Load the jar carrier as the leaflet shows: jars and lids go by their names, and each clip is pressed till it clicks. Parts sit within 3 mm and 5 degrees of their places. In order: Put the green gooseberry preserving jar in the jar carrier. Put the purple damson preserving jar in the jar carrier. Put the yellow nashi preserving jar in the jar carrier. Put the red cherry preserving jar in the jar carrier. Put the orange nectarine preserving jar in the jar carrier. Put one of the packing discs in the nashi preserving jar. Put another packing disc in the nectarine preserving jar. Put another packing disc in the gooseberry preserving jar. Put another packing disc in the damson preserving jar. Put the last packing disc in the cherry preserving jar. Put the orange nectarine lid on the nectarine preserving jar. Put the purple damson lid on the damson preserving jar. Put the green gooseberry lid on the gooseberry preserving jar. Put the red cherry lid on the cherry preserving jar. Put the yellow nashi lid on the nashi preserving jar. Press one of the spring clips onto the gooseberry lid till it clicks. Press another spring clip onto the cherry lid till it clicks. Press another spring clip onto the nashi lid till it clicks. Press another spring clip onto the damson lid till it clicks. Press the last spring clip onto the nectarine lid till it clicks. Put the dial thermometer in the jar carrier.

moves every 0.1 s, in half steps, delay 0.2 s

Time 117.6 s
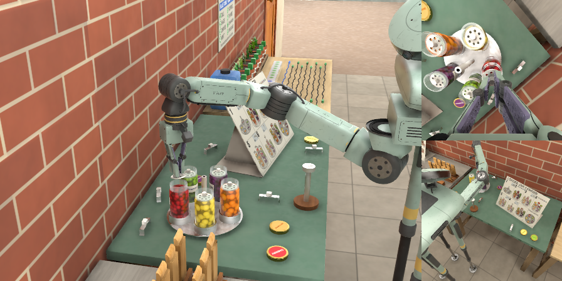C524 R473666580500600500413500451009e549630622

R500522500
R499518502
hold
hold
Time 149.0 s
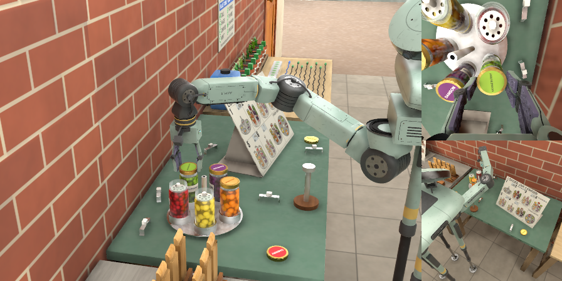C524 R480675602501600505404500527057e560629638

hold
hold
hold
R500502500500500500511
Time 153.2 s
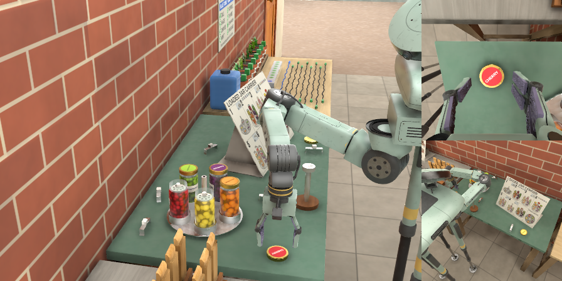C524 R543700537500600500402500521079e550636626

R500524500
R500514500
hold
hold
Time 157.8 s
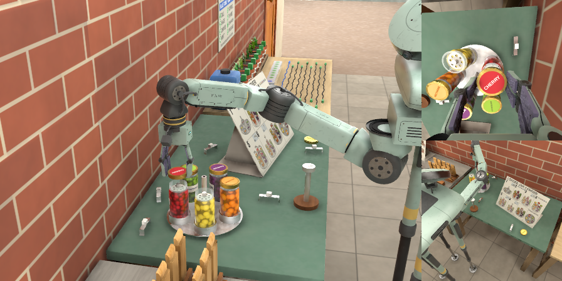C524 R473666579502600506404500526057e547630618

R499530497511500497500
R499528497
R500516500
R503508505
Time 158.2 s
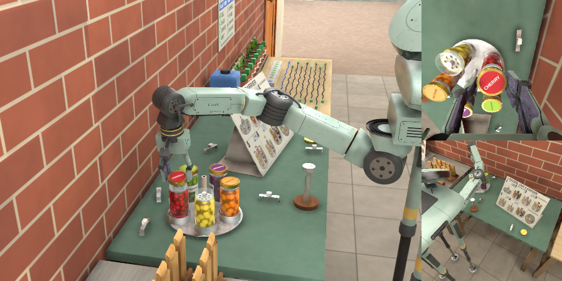C524 R473672578505598519404500526057e545631612

R503506509497500501500
R501506509489500503500
R500506506482502504500
R501510503475502506500
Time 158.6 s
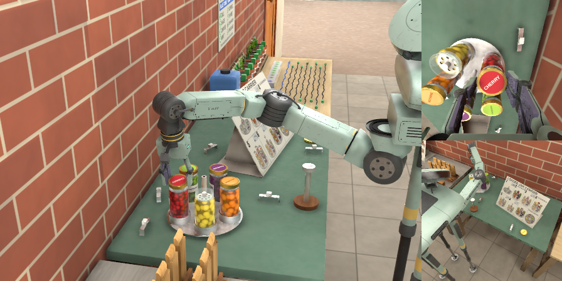C524 R473673578505598519404499526057e545632614

R500510500475500506500
R500506500484500505500
R500504500
hold
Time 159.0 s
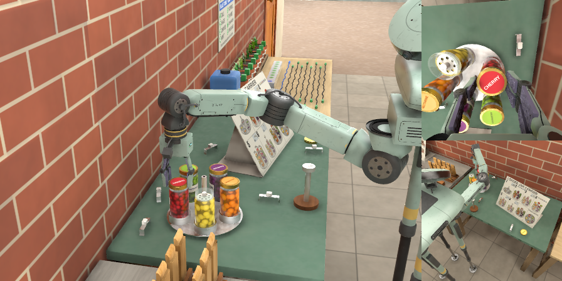C524 R473675579500600501404500527057e549635625

hold
hold
R500504500500498500511
hold
R500502500
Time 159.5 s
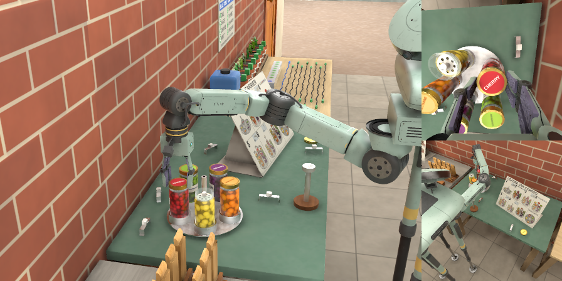C524 R473675579499600500404499527057e549635625

hold
hold
hold
R502488501
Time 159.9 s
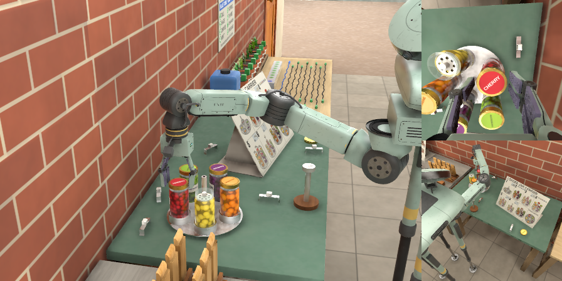C524 R473676579499600500404499526069e549636625

R506466502
R522452516500500500513
R548452535
R569460554
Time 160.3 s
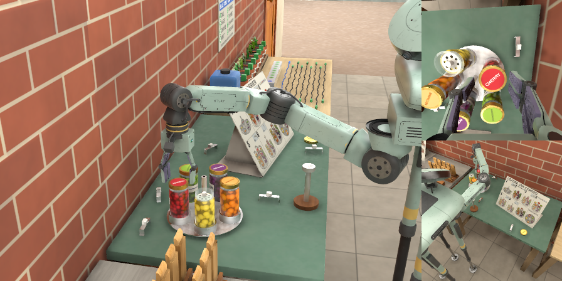C524 R475670580499600500404499526070e550633626

R580468564
R581480567499500497500
R582486571e568504575
R581492573
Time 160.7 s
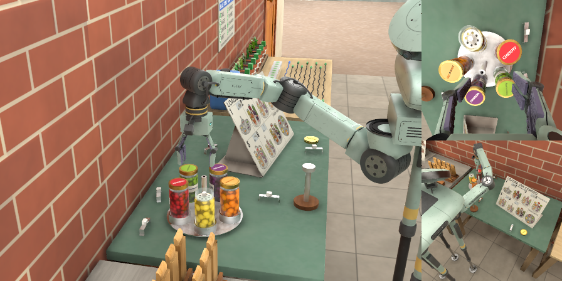C524 R491663593499600500404499526081e563629641

R580496577501498498500
R577498578
R576502578e594490552
R573506579e597486545
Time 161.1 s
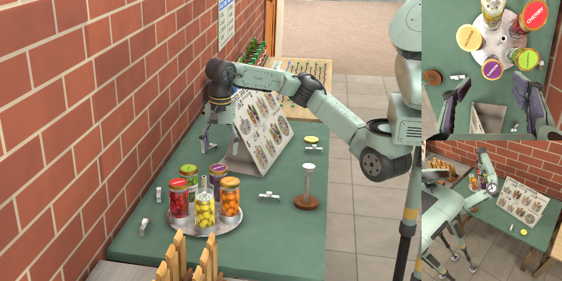C524 R506661607499600500403499525081e575630653

R572508581e594502541
R571510584499498497500e591514538
R569512586e599498526
R567514585e597496519
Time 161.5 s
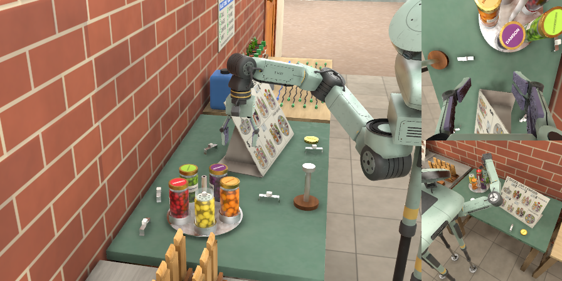C524 R522663624499600500403499525081e596630663

R566516587
R560518585e585508511
R562522588e587500503
R560522587e580508501
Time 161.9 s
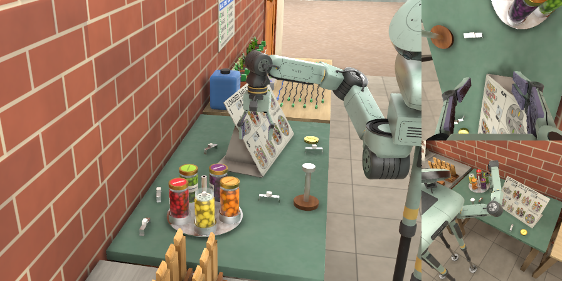C524 R536666642499600500403499524081e616631669

R558522586500498500500e569518502
R555524590e570504493
R557524588e564498490
R557526588e558510492
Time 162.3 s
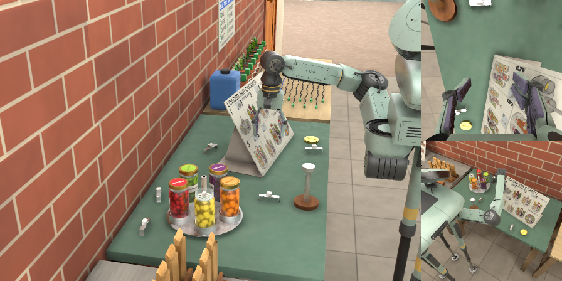C524 R550671664499600499403500523081e638634669

R553526587e547524497
R553528587501498498500e543510491
R556528586e540494486
R557528588e537502489
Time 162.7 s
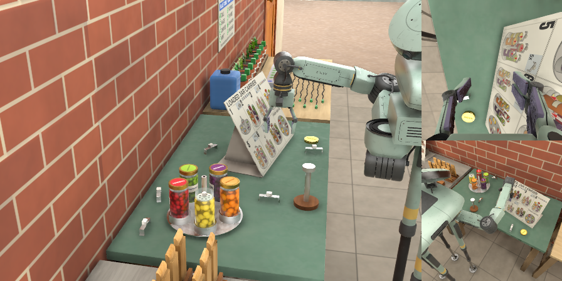C524 R561676681499600499403500523081e647636668

R557530588502500501500
R556530586
R557530584
R561530583
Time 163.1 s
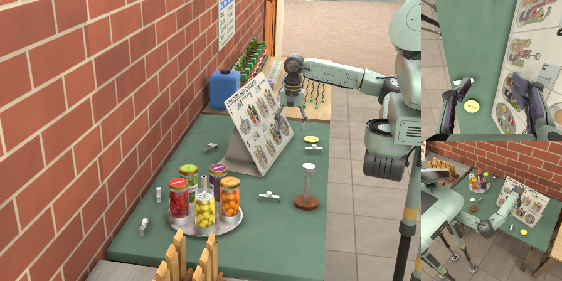C524 R573683700500600499403500522081e655638666

R564532582
R563530578502498501500
R566528574
R559522557
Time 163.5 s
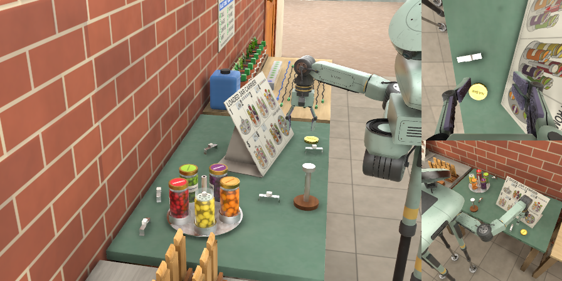C524 R588690720499600499402500522081e659644666

R548516541
R530510525
R515504511
R507502504
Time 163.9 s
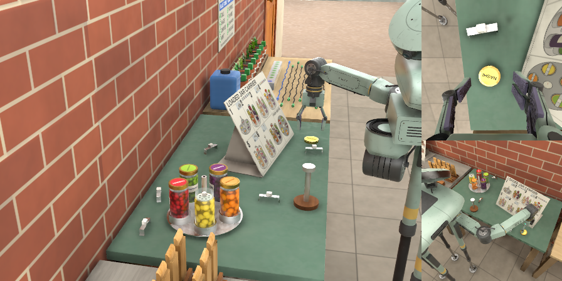C524 R598694729499600499402499521081e661646665

hold
hold
hold
hold
hold
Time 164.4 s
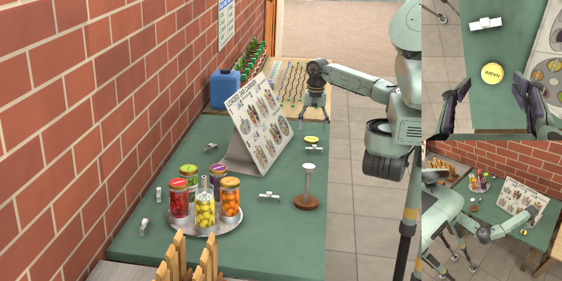C524 R600694730500600500402500522081e662647665

R498520499
R498540499501500498490
R498550499
R498544499
R500534500
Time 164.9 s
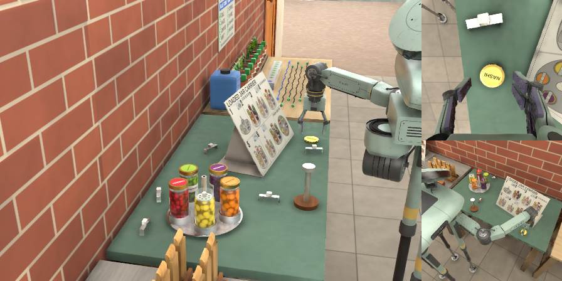C524 R599701730500600500402500522076e662650666

R500524500
R500512500
hold
hold
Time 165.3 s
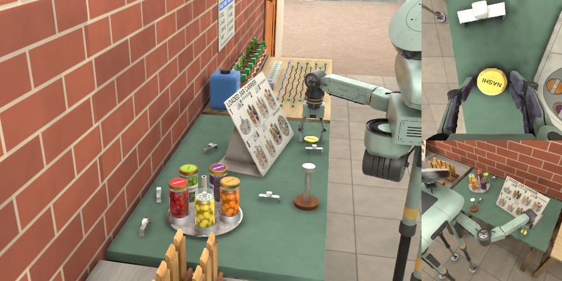C524 R599706730500600500402500522071e662652666

R500500500500500500477
hold
hold
hold
hold
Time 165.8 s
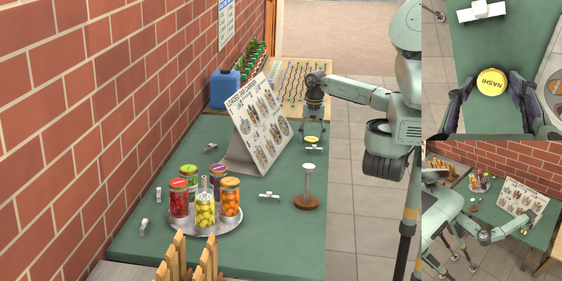C524 R599707730500600500402500522062e663653666

hold
hold
hold
hold
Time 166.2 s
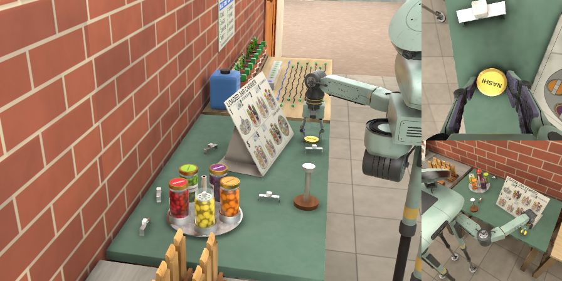C524 R599707730500600500402500522057e663653666

hold
R496476499
R490454492
R471440478
R452438461
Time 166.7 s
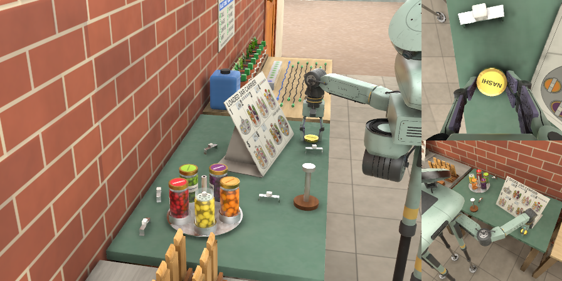C524 R598703729500600500402500522057e662652666

R438442444
R434448432
R436456426
R436460424
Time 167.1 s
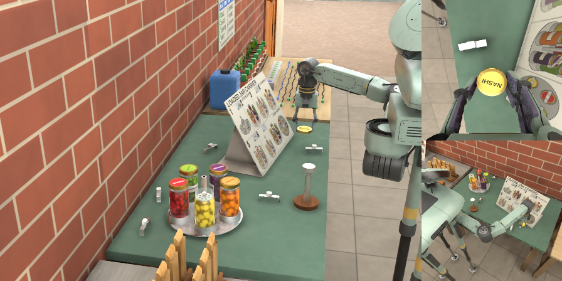C524 R588691720501600501402500522057e659645666

R436464420497502501500
R438470419
R440472413
R443474412
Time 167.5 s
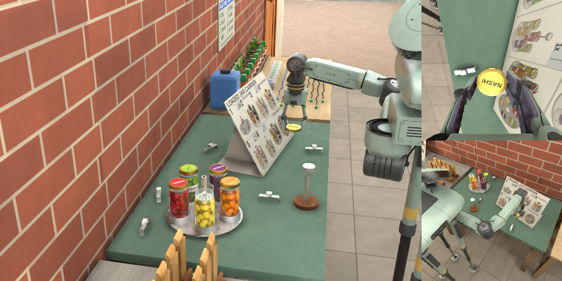C524 R574682703500600500403500522057e655639666

R445476412
R445476412
R445478410500502500500
R448480409
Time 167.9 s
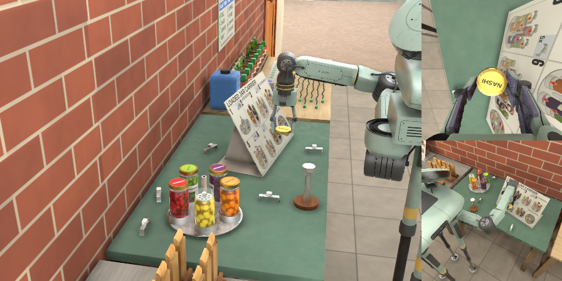C524 R562677684500600500403500522057e650634666

R450482410
R448484407e453472497
R450484408e444488503
R449484405497502501500e434504508
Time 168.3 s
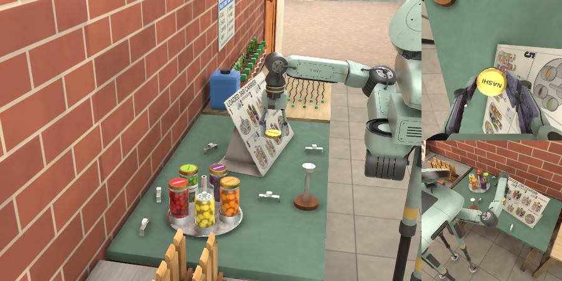C524 R551673664500600501403500523057e640629667

R450486408e432498503
R449486405
R451486406500500500500
R451488406
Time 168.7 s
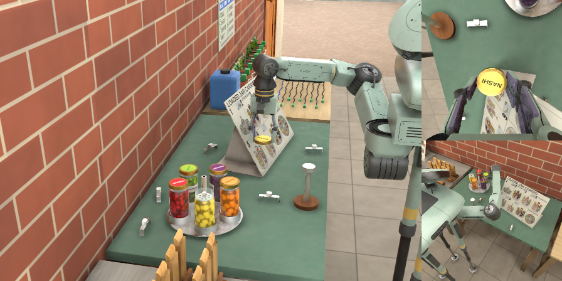C524 R540669644500600500403500524057e627627667

R451490406e415500489
R447490405e410506487
R447490405
R450490408500502500500e413496469
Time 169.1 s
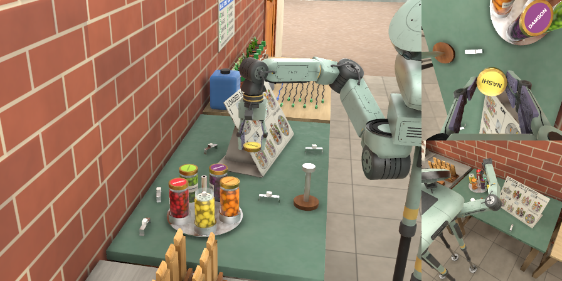C524 R527666621500600500403500524057e605623663

R448492407e408510467
R445494406e410504460
R447496407
R448496409499502502500
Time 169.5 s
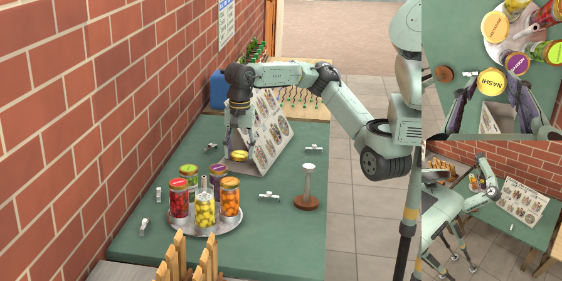C524 R518665603501600500403501525057e590623658

R444498408e418508441
R440500409e413524438
R441504417
R443506422
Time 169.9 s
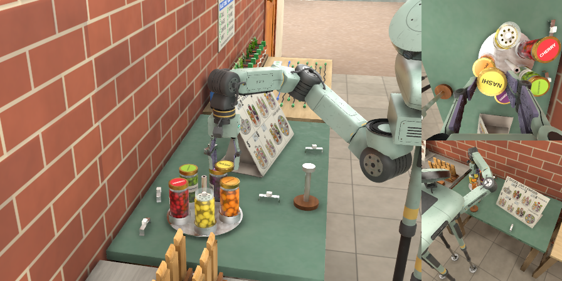C524 R506664583501600500403501526057e572622645

R452506440
R464508461
R479504480
R490502492
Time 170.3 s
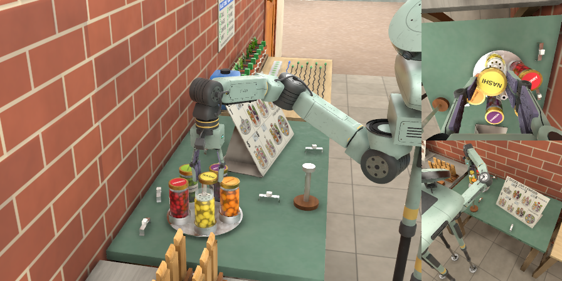C524 R494666567501600500403501526057e556625629

hold
hold
hold
hold
hold
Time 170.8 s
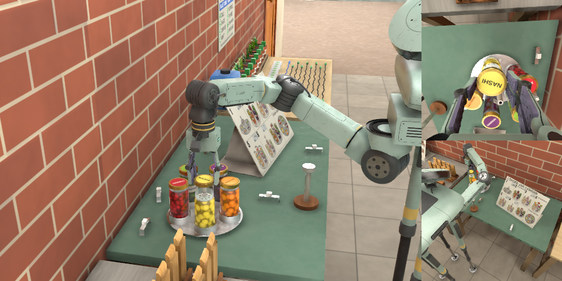C524 R493666566500600500403500526057e556625628

R499502496509502499500
R498506493518502496500
R497508491523500495500
R498512493521500494500
R499522496516500495500
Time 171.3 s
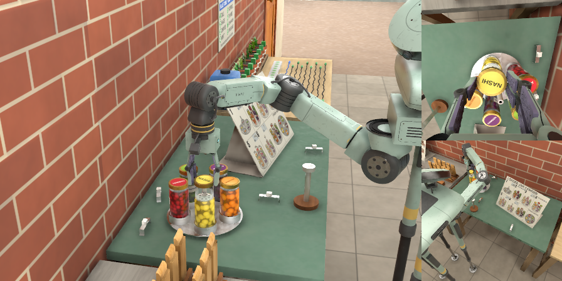C524 R493667565502600509404500527057e553623622

R499530497511500497500
R499528497
R500518500
R503508505
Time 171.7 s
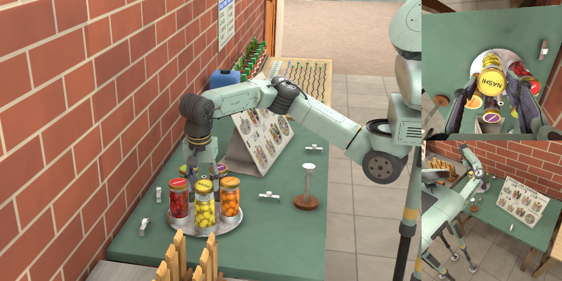C524 R492672564505598519404500527057e550624618

R503504509498500499500
R503504509489500503500
R502508507482500504500
R501510503475500506500
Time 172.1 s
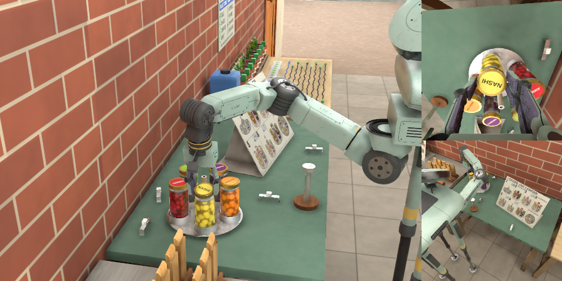C524 R493673565505598519404500527057e551625619

R500510500475500506500
R498506499482500504500
hold
hold
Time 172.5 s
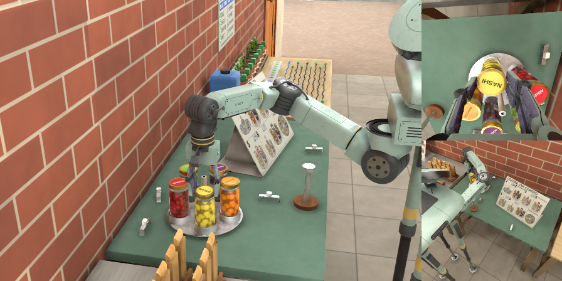C524 R493675566501600503404500527057e554628629

hold
hold
R500504500500500500512
hold
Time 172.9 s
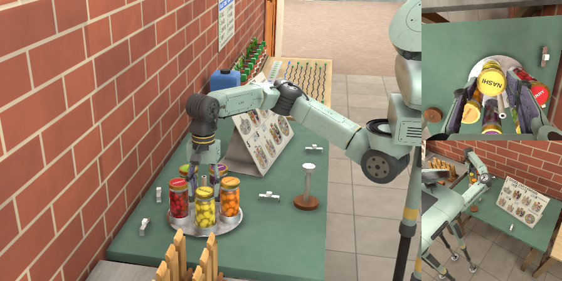C524 R493675566500600500404500527057e555629630

hold
hold
R500486500
R499464502
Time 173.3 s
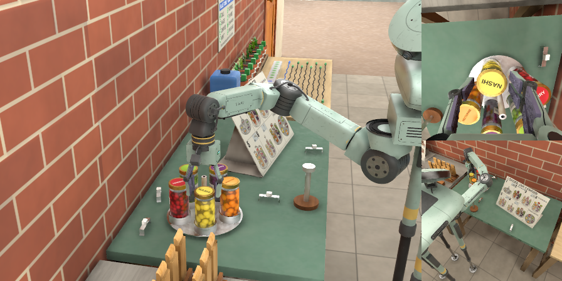C524 R493676566500600500404500527069e555629630

R493450521499496502471
R483446551501492503500
R474454580501488504500
R467468592501486504500
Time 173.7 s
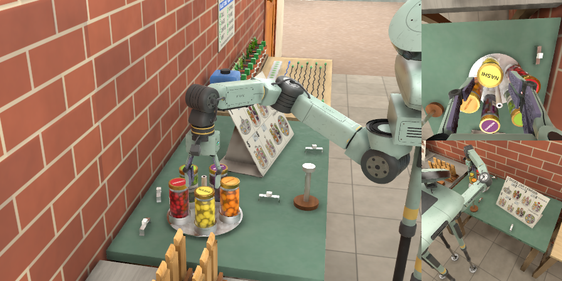C524 R492668569499600500403499525067e556627630

R464480598501486504500
R461486601501486504500
R457494598500486506500
R453502598502484507500
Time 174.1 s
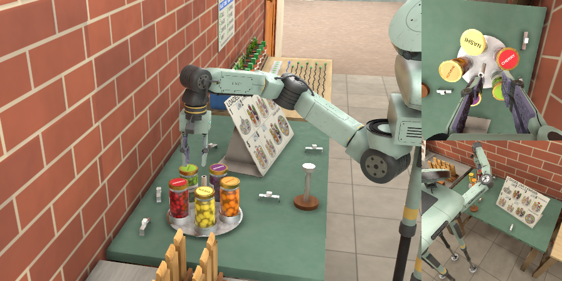C524 R484661592496600499401496514040e560626636

R449516591503484505500
R441532584503486505500
R436552567503488505500
R434568548503488505500
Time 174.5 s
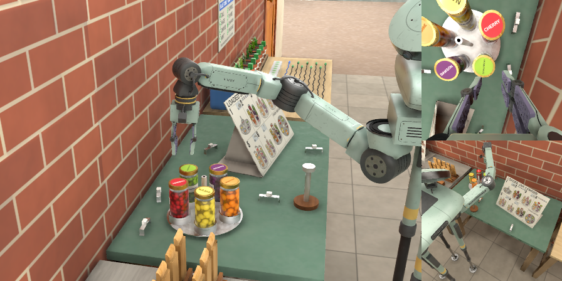C524 R474663609493600499400493504040e561629638

R436578523503490505500
R439586505503492505500
R449578494501492504500
R465558491501494504500
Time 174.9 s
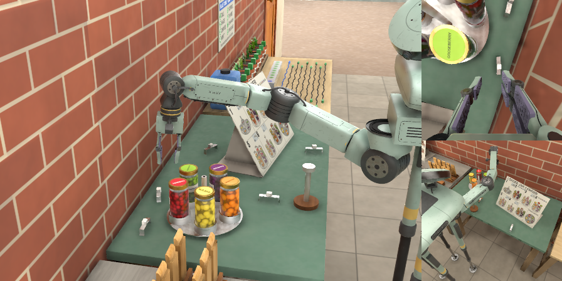C524 R459680618490600499401490495040e552639633

R478536491
R490518492
R495506496
R498502499
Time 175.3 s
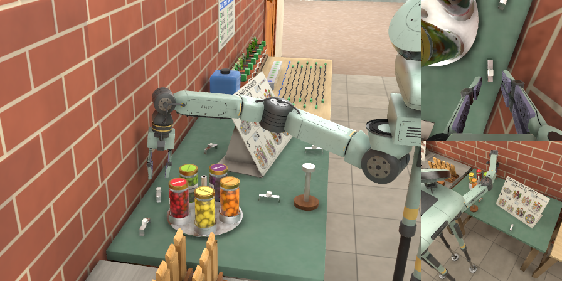C524 R454689617489599499401489492040e549644630

hold
hold
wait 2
R500520500500498500496
R500540500500498500486
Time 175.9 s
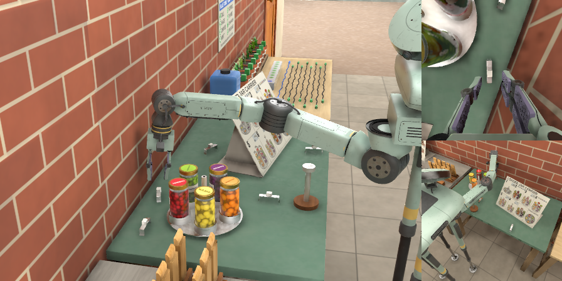C524 R454689617488599499401488492040e549644630

R500550500
R501546498
R501536498
R502524501
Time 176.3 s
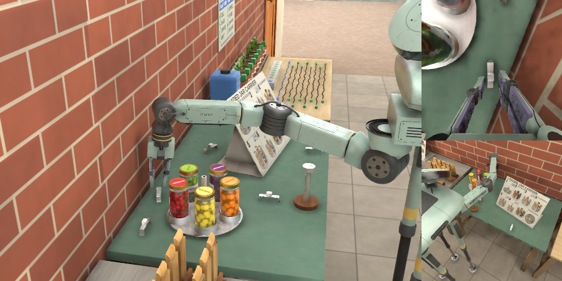C524 R454698617488599499401488491026e549648632

R501512503
hold
hold
R498500499500500500474
